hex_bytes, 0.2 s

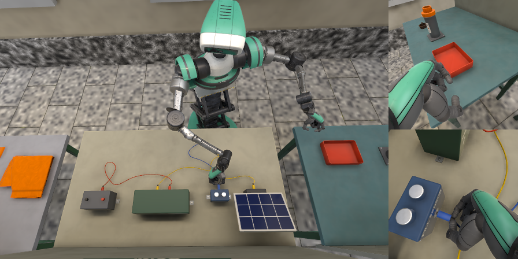R 109 1182 222, 36 81 -46, -91 41 0, 0, tips 17 36 106, 18 56 109, 7 44 70, -10 40 62, -21 39 56. L 644 1050 495, -8 88 -46, -98 1 18, 16, tips 17 -25 106, 17 -69 108, 6 -44 74, -10 -41 66, -22 -39 60. Base. Camera 1211, -3 90 44, 100 3 0

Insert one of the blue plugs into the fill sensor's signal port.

81780480A800800800FFD80382B7F180E7D67EB8018017EA80B7FF7EA7FA7F77ED800800800800800800D4D800800800800800800800800800800800800800800800800800800
